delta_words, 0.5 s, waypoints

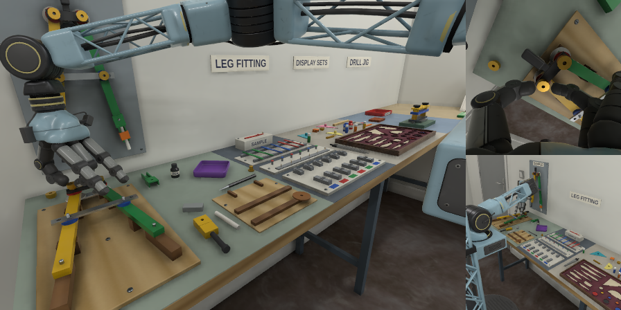R -391 238 516, 2 100 -1, 96 -2 -29, 27, tips 0 -26 158, 30 125 157, 0 24 160, -30 125 157. Camera 297, -1 33 95, 100 4 0

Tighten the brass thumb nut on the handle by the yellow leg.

R down 1 cw 6 close 12t500506500i500499501m500493500r500499501
